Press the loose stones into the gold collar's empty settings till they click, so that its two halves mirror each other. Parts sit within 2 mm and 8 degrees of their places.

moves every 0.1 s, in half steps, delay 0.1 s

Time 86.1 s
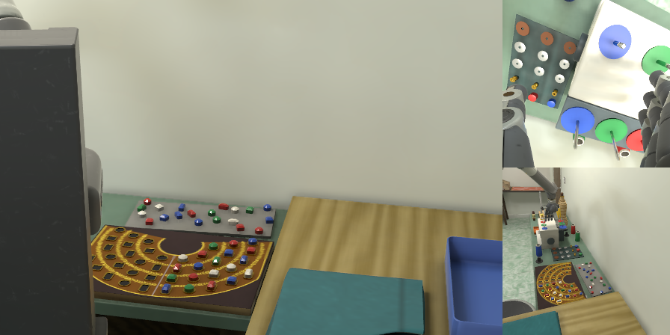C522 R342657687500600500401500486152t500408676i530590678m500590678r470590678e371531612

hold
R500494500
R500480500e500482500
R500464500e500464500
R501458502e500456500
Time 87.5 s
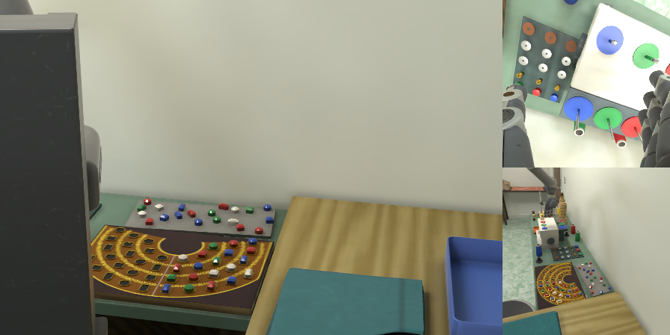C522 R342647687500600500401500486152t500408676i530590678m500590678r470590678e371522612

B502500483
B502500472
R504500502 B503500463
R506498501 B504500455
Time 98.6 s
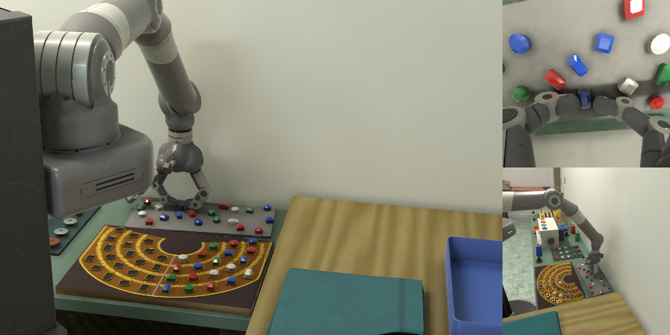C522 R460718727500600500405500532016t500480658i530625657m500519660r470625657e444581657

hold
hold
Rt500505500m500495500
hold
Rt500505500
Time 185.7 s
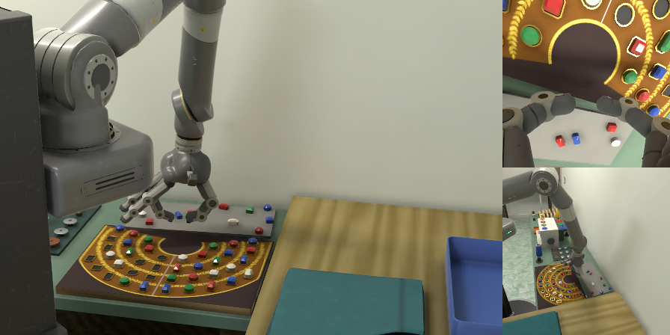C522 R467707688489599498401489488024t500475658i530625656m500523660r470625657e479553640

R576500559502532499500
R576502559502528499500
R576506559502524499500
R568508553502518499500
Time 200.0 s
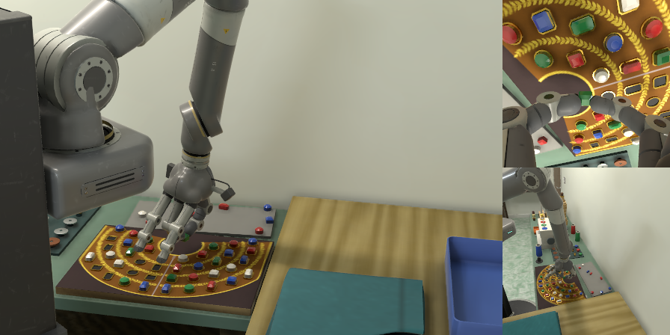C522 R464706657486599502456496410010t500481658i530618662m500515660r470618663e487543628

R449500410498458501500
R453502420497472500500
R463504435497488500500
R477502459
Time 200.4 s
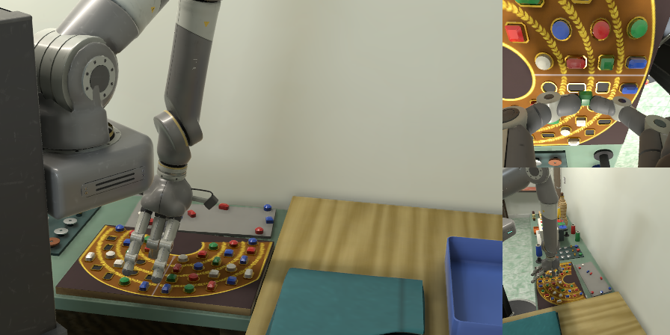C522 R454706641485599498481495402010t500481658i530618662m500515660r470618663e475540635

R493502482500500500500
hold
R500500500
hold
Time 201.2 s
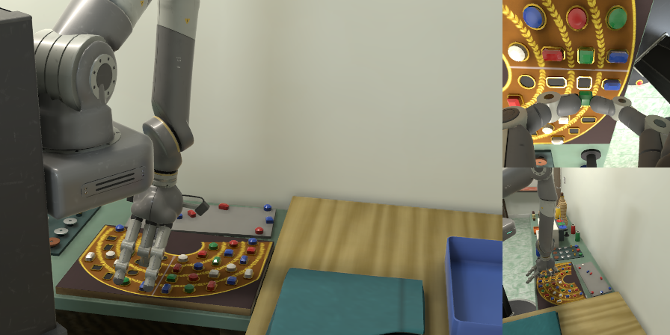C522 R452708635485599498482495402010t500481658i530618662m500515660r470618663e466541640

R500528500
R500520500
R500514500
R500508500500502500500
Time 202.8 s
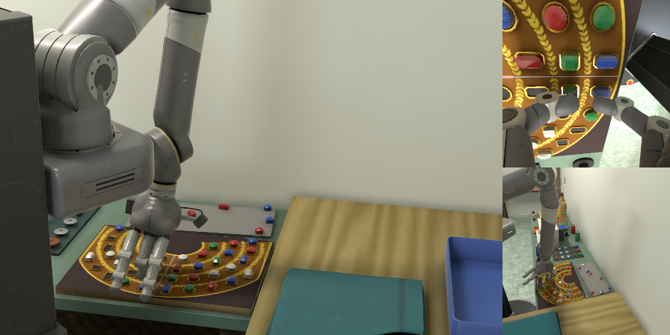C522 R450713631484598490483487402014t500480657i530623658m500518660r470624658e472547641

R499536498
R499542493
R500540490t500496507
Rt500494510m500502503
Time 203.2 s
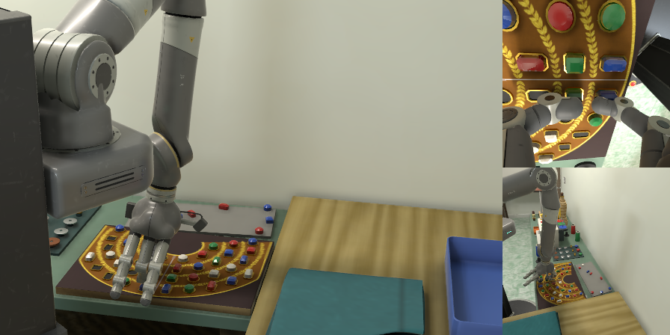C522 R450716632485598491484489402009t500484649i530624657m500517657r470624657e469549643

R500536487t500493511m500502504
Rt500492512m500503505
R500532487t500488514m500505505
R500512487t500487515m500506506
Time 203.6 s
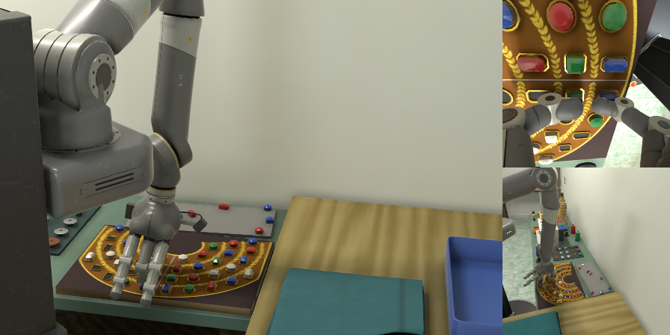C522 R450716632485598492484489402009t500484650i530624657m500517657r470624657e468549643

R501488492t500485516m500507506
R511476514t500484515m500507505
R527472543498504501500t500485510m500501499e604486437
R545478566501512502500m500498497
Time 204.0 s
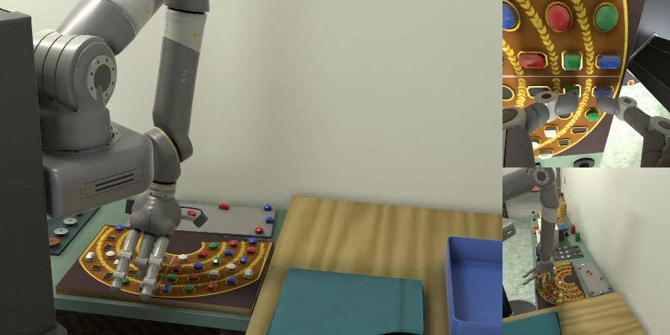C522 R451712632485598490483488402024t500475662i530624657m500523663r470624657e474546638

R551488580501518502500t500504495
R553496585501524502500t500509492
R555498587503530500500t500509492
R556498589504532499500t500506495
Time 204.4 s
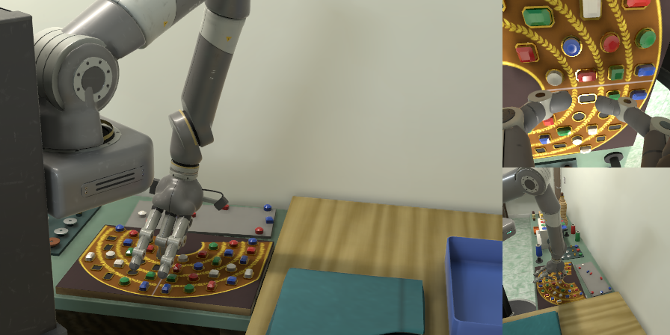C522 R462708649483598493471488405026t500472663i530624657m500521660r470624657e494548625

R555498587504532499500
R555498587504532499500
R555498584504532499500r500501499
R555498587504532499500
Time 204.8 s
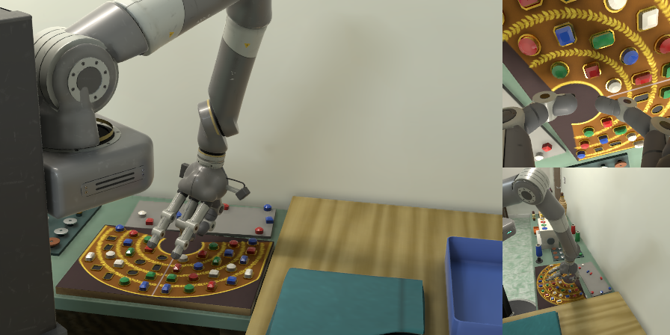C522 R476708670483598500446490416020t500477658i530624657m500521660r470624657e502555622

R555498587503532497500
R555498587505532496500
R553498585505532496500
R553500585503532497500
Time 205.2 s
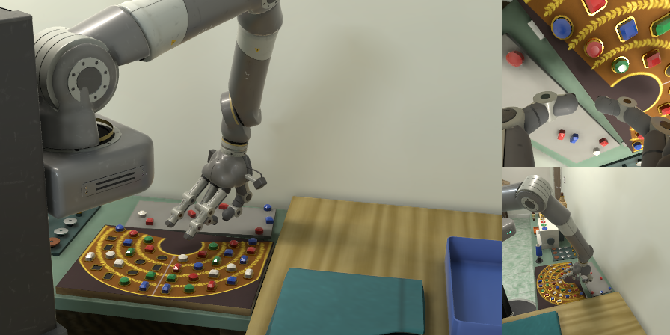C522 R489707689485599506427493432020t500478658i530624657m500521660r470625656e502562625

R555500587503532497500
R553502585505530496500
R553502585505530496500
R550504581503524497500
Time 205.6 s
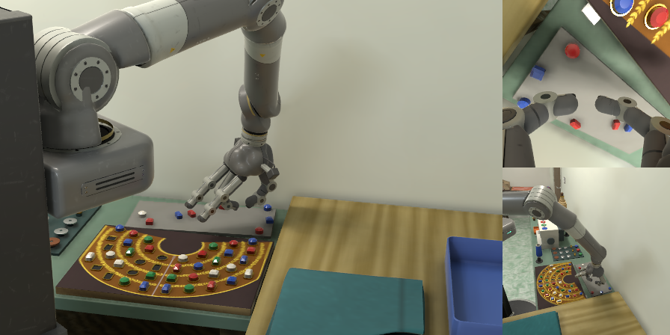C522 R500707706488599510414494449020t500478658i530624657m500521660r470625656e500570629

R546506573502518496500
R538508560
R529506546502502499500
R519504531
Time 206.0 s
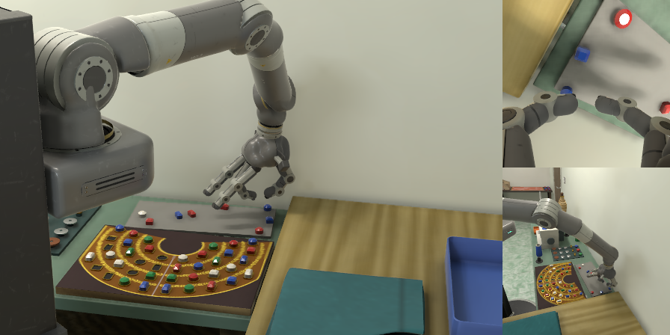C522 R511708723490599512408496462020t500478658i530624657m500521660r470625656e494586636

R512502518
R505502509
hold
hold
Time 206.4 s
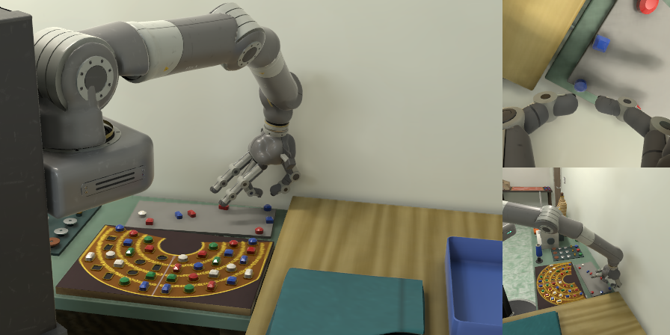C522 R513709727490599513408496462020t500478658i530624657m500521660r470625656e492590638

hold
R502510506499510498500
R502522512497518497500
R498530507497512500500
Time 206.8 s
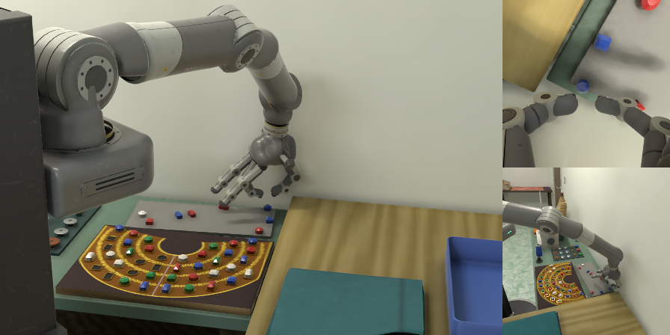C522 R513710727492599513406497466020t500478658i530624657m500521660r470625656e491591638

R500528503500504500500
R502524499
R500520500
R500514500
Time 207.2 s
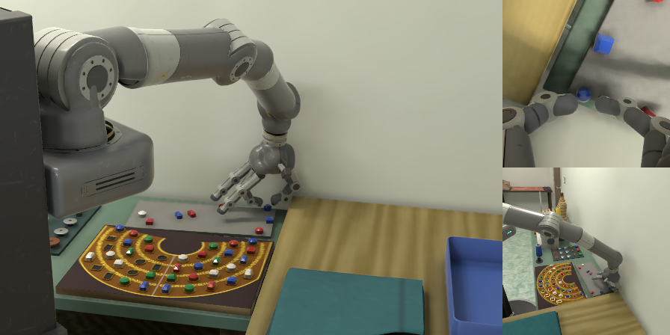C522 R513717728492599512405496470020t500478658i530624657m500521660r470625656e488599640

R500508500
R502506499
Rt500499501
hold
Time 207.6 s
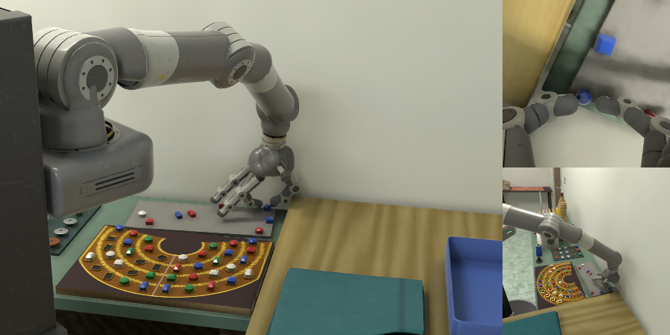C522 R513717728493599513405497470019t500479657i530624657m500521660r470625656e488599640

Rt500498501
Rt500498501
R500498497
R500488497t500498501
R502476499t500498501
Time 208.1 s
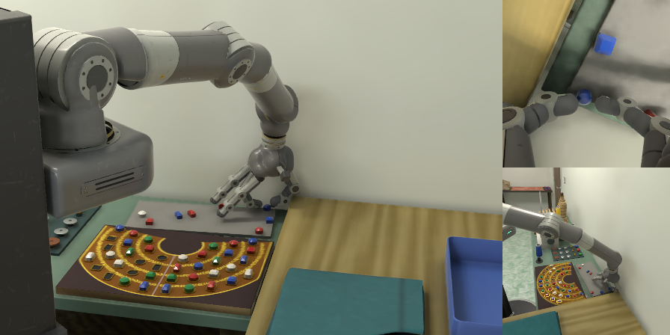C522 R513717728493599513405498470020t500478658i530624657m500521660r470625656e488599640

R500466500t500499500
R499468498t500501500
R500472500t500501500
R502482499
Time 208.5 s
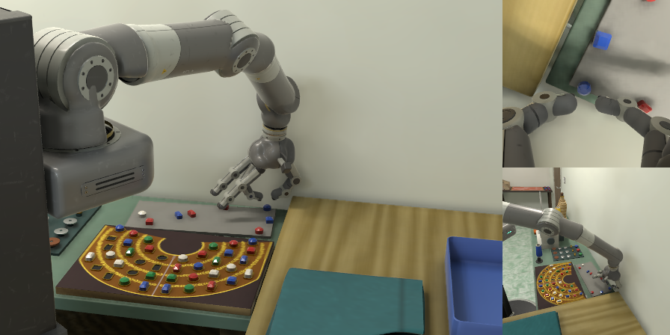C522 R513711728493599513405497470021t500477658i530624657m500521660r470625656e490591639

hold
hold
hold
hold
R497512500
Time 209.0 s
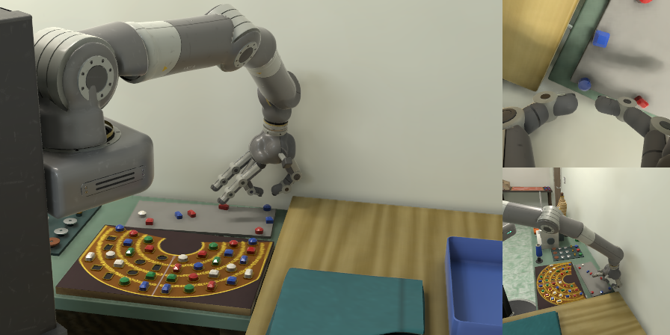C522 R513709728493599512405497470020t500477658i530624657m500521660r470625656e490591639

R496526501
R496530501
R500526500
R500520500
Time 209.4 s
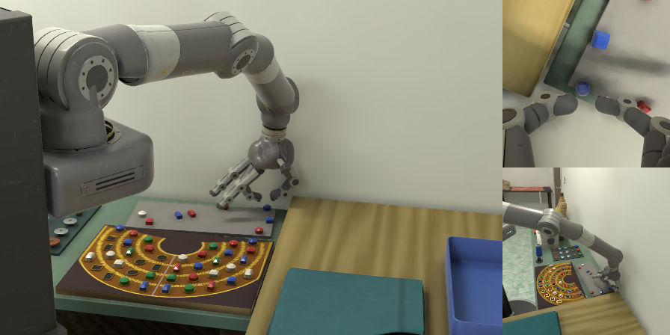C522 R513714728492599512405496470020t500477658i530624657m500521660r470625656e489596640

R500514500
R497510500
R497506500
R496504498
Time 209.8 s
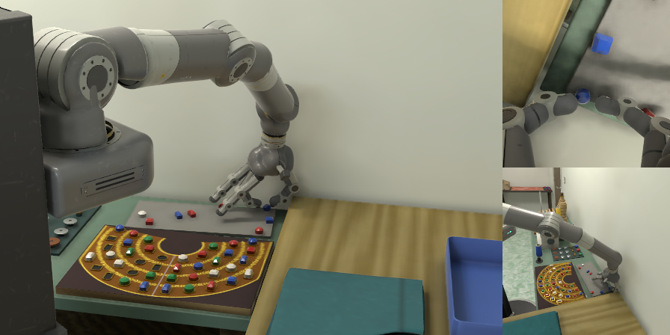C522 R513717728493599512405497470020t500477658i530624657m500521660r470625656e488598640

R493506498
hold
hold
R496502498
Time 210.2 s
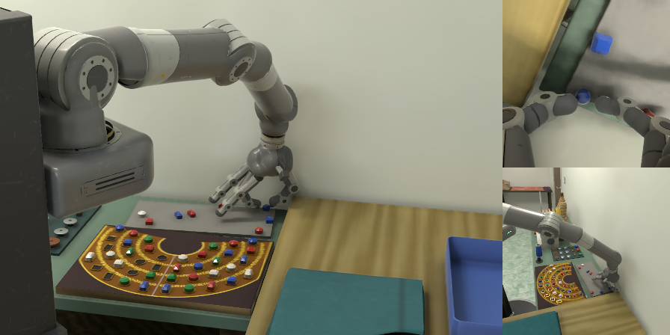C522 R512717728493599513405497470020t500477658i530624657m500521660r470625656e488598640

R496500498
R495498497
R493498498
R493500498
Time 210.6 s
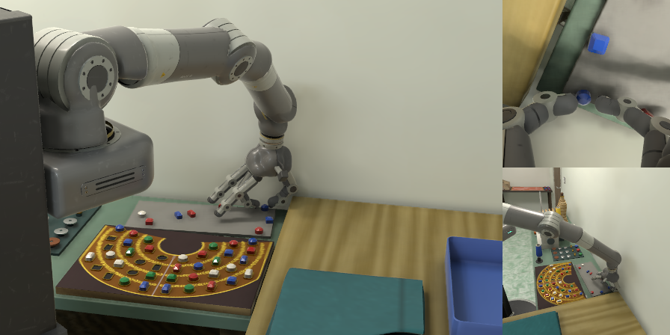C522 R511717728493599512405497470020t500477658i530624657m500521660r470625656e488597640

R493500498
R499500498
R504500499
R506502501
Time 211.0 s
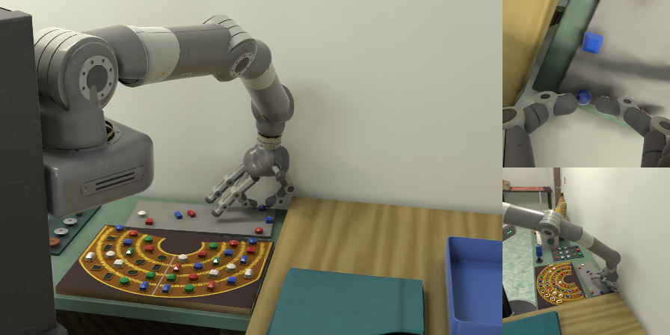C522 R510717727493599512405497470020t500477658i530624657m500521660r470625656e488596640

R501504502
hold
R500502500
hold
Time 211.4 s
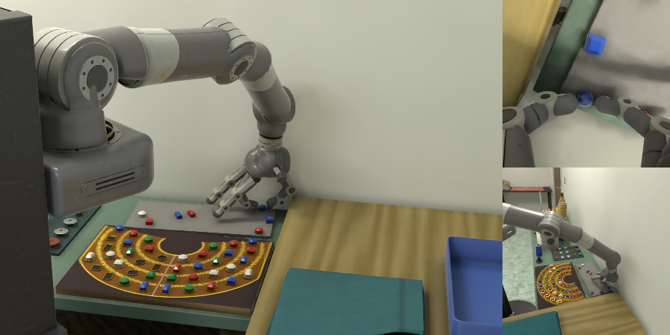C522 R511718728492599512405497470020t500477658i530624657m500521660r470625656e488597640

hold
Rt500504500m500496500
Rt500505500m500495500
Rm500495500
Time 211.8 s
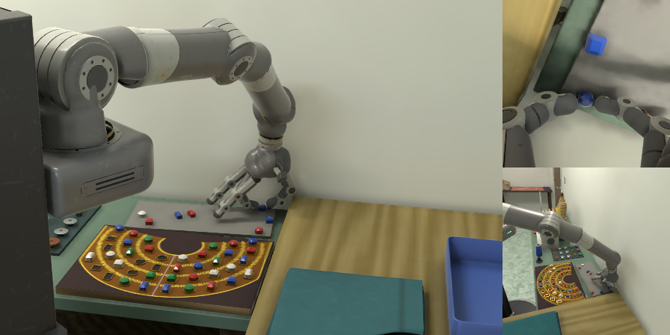C522 R511718728493599512405497470015t500480658i530624657m500518660r470625656e488597640

Rt500504500m500495500
Rt500499499m500499499
Rt500499499i500498502m500498499r500497503
R500500500i500496503r500495504
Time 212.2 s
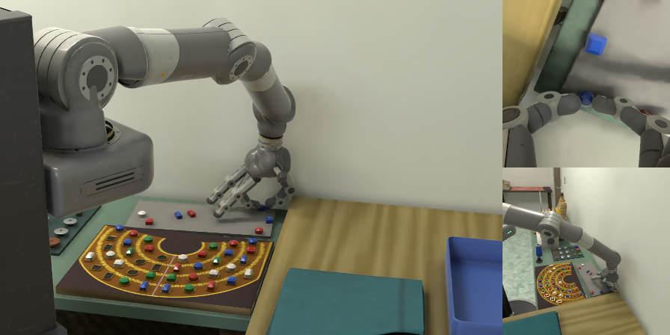C522 R511718728493599512405497470012t500481658i530624657m500517661r470625656e488597640

R500496500t500501499i500495504m500498499r500495505
R499492498i500496503r500496503
R490478488i500498502r500497502
R479468474
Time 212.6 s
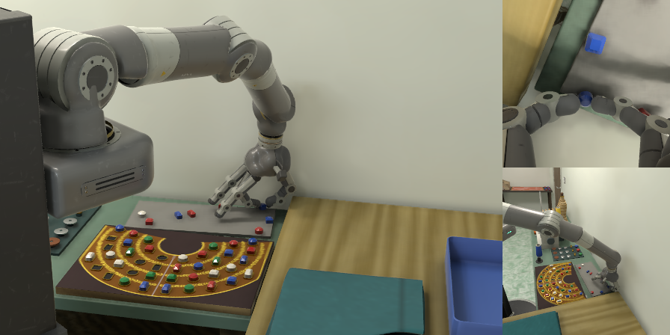C522 R510717727493599512405497470012t500480658i530619661m500516660r470619661e488596640

R465468456500498500500i500499501
R450480440498496501500
R440488432498492501500
R435490426500488500500
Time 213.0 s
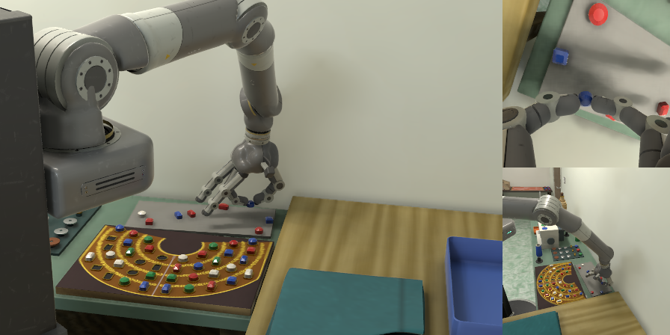C522 R501711717493599512405497468012t500480658i530618662m500516660r470618662e493579636

R433492420498488501500
R433490420498488501500
R432492421498486501500
R432492421498486501500
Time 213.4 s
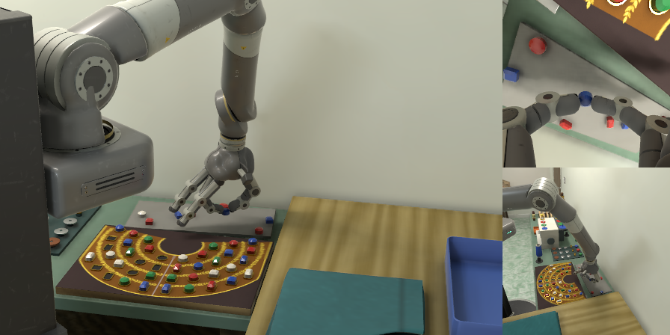C522 R484709698492599512409497458012t500480658i530618662m500516660r470618662e492560633

R432492421498488501500
R433490420498488501500
R432492421498486501500
R433492423497486500500
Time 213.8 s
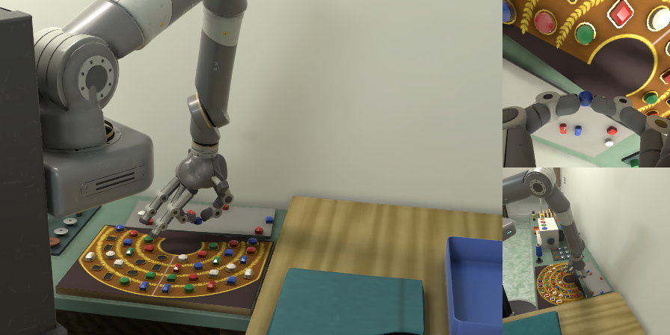C522 R471707683490599511413497451012t500480658i530618662m500516660r470618662e487551633

R433494420497488500500
R432496421498488501500
R432498421498488501500
R435500422500490500500
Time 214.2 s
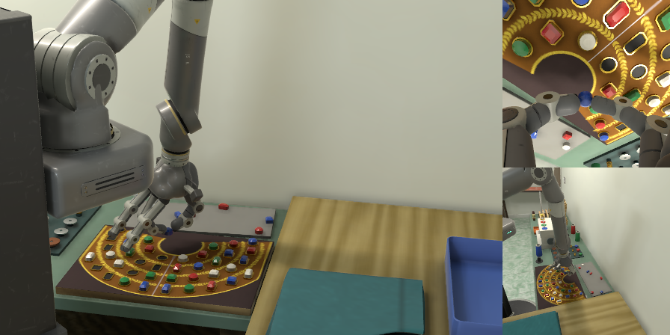C522 R456706666489599510418497442012t500480658i530618662m500516660r470618662e474542637

R443502433500494500500
R454502450497498500500e434496517
R474504467e466502509
R490502485e488502504
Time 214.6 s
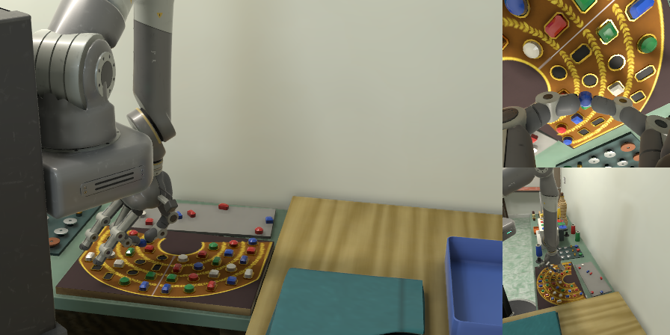C522 R444706653489599509420497440012t500480658i530618662m500516660r470618662e452539644

hold
hold
R500504500
R502518499
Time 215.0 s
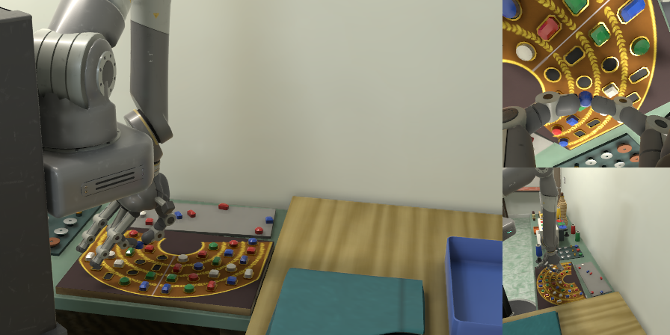C522 R443706652489599508421496439012t500480658i530618662m500516660r470618662e452539644

R504532499
R503534500
R500528500
R499520498
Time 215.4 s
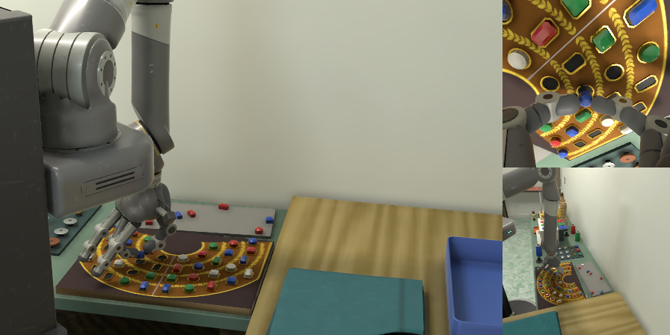C522 R444713652489599508421496439012t500480658i530618662m500516660r470618662e452545647

R500514500
R502508499
hold
R500502500
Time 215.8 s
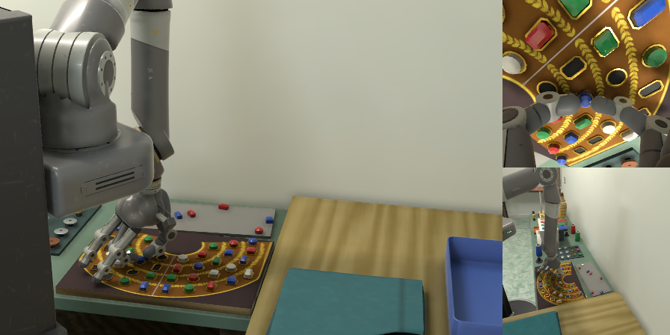C522 R444715652489599508421496439012t500480658i530618662m500516660r470618662e451548649

hold
R500500500t500501500
R500498500t500501500m500499500
R500496500t500499500m500501500
R500488500t500497500m500502500
R497484497
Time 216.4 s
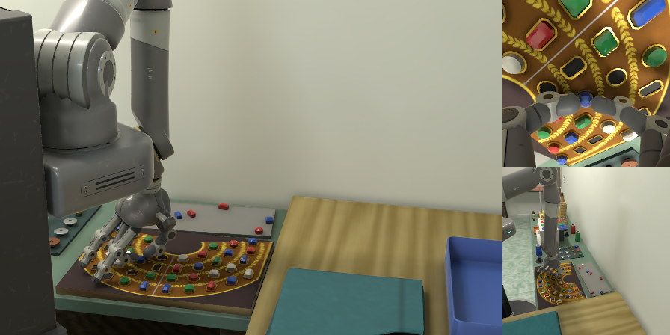C522 R444715652489599508421496439013t500480658i530618662m500516660r470618662e451547648

R483486488495498509500t500499500i500503498m500502500r500503498
R472492484490498516500i500505496m500502500r500505496
R482498491492498512500i500505496r500505496
R492506496i500503497
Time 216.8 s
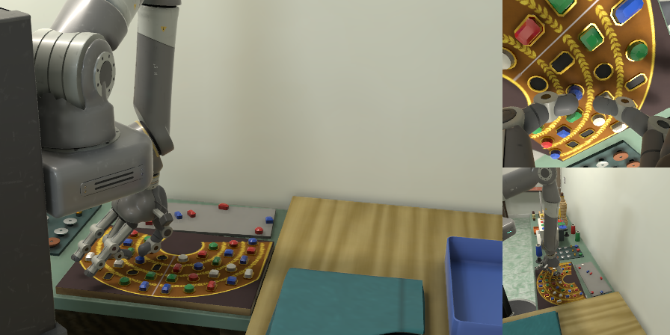C522 R440712650483598505421490439017t500478658i530621660m500519660r470620660e460546645

R493516498i500502498r500502498
R499524498r500502499
R500530500t500498502
R499536498
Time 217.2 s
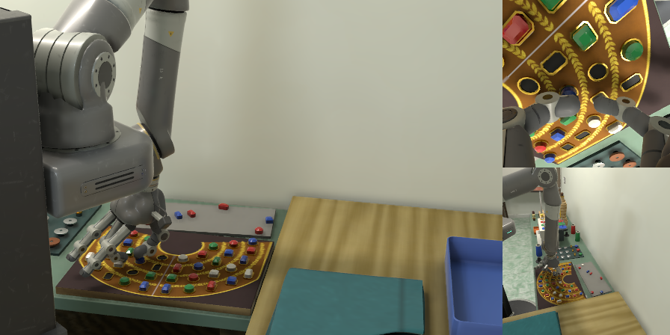C522 R439714650482598504422488439014t500482654i530624657m500519660r470624657e462548645

R496532495t500494507
Rt500491510
Rt500490512
Rt500489513
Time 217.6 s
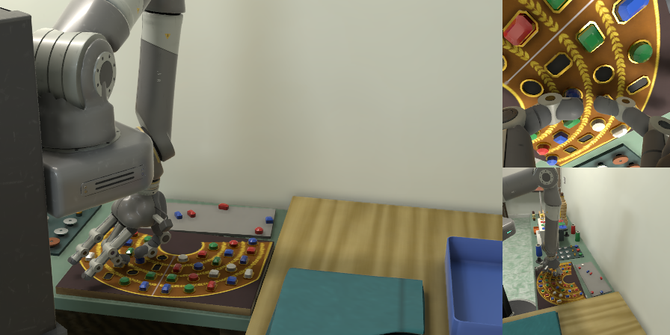C522 R440716650483598505422489439011t500485649i530624657m500519660r470625657e459549647

R494524492t500483513m500506501
R494508492t500481514
R497488497t500478514
R511476520t500477513
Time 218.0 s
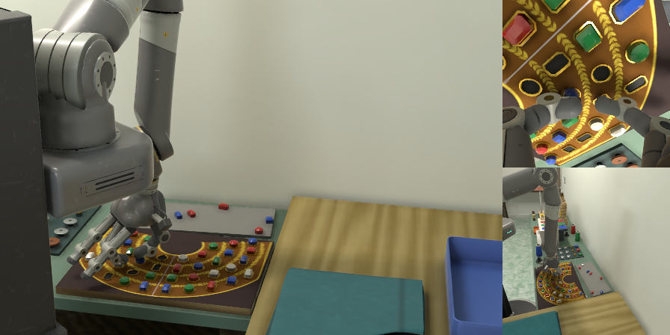C522 R439715650483598504422489438018t500481653i530624657m500522660r470625657e459548647

R526470546498504501500t500480510
R540478568498514501500t500490504m500499500
R546488583500522500500t500507496
R553496588502528499500t500513493
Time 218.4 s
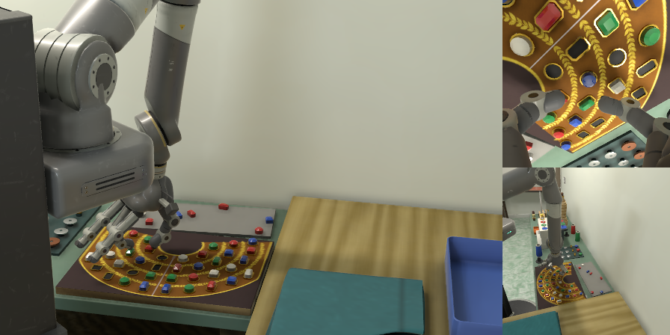C522 R446709661483598504418488444041t500460666i530624657m500524660r470625657e475545638

R551496590502532499500t500512493
R549496589502534499500
R550496591503534497500e507520505
R550498591503534497500t500502499m500501500
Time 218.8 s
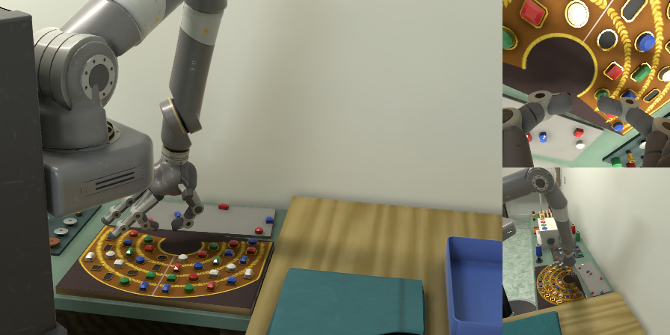C522 R458708680486599509407490466028t500472659i530624657m500524660r470625657e481550637

R549498589502532496500
R551496590502532496500
R550498591502534496500
R550500591502534496500
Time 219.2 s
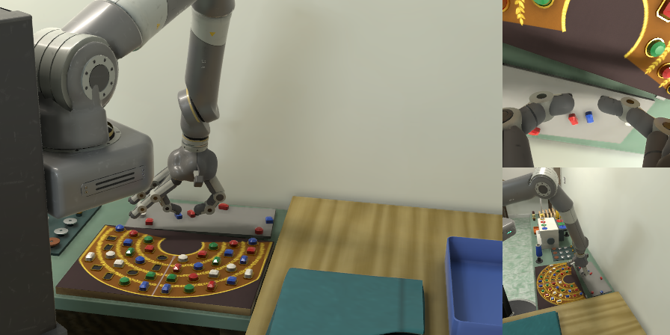C522 R468707698490599512401492487028t500473658i530624657m500524660r470625657e482554638

R549502589502532496500
R550504588502528496500
R548504585500522497500
R540506568500512497500
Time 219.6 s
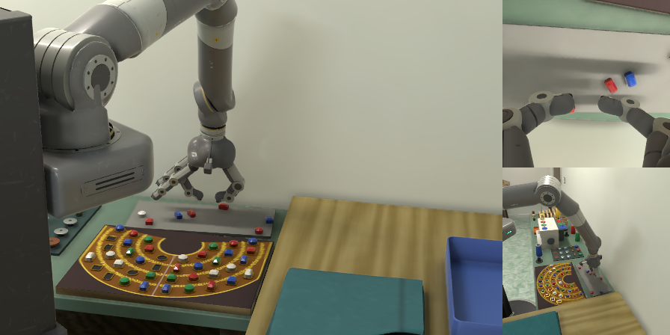C522 R479708717495599514401494512028t500474658i530624657m500525660r470625657e479564643

R530508550
R516504526
R505500509
hold
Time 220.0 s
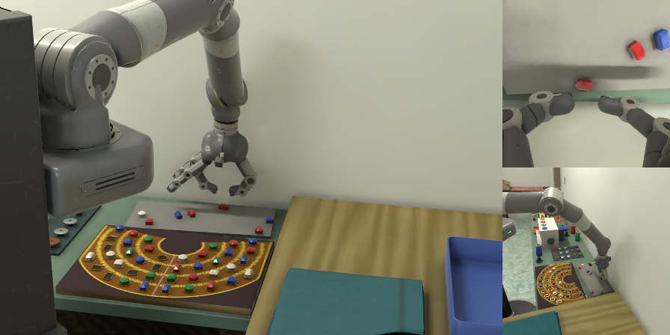C522 R486709729497599514402495517028t500474658i530624657m500525660r470625657e478575646

hold
R500512500
R500524500
R497530500
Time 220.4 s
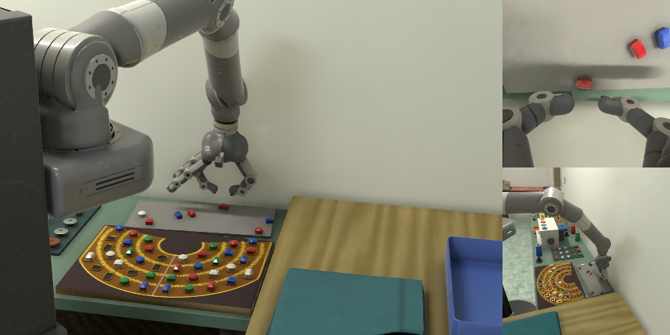C522 R486710729497599514402495517028t500474658i530624657m500525660r470625657e478577646

R500528500
R501524502
R502520499
R500512500
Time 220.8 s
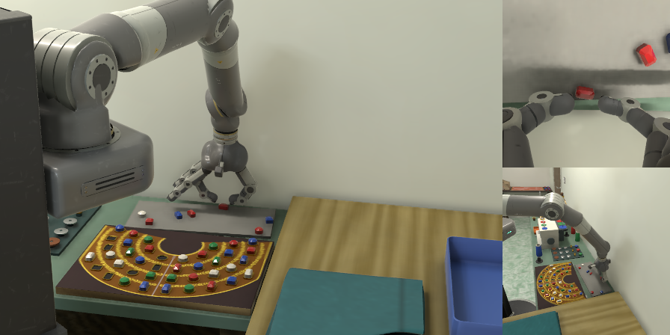C522 R486716729497599514402495517028t500474658i530624657m500525660r470625657e478581647

R500508500
hold
hold
hold
